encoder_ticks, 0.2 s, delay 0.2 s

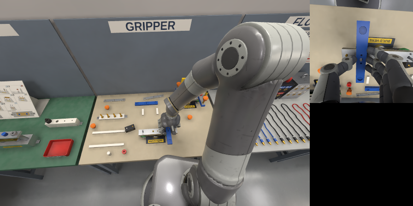R joints -6 21 19 140 -22 24 -71, 372 140 969, 0 2 -100, -23 97 2, 24, tips 0 -25 175, 30 22 178, 0 22 178, -30 22 178. Torso joints 866. Base. Camera 13 169 1726, 59 10 -80, 17 -99 0
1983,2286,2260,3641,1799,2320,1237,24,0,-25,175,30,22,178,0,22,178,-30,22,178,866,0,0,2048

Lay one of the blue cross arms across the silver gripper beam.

1970,2302,2247,3641,1790,2300,1254,9,0,-1,166,30,9,173,0,9,173,-30,9,173,866,0,0,2048
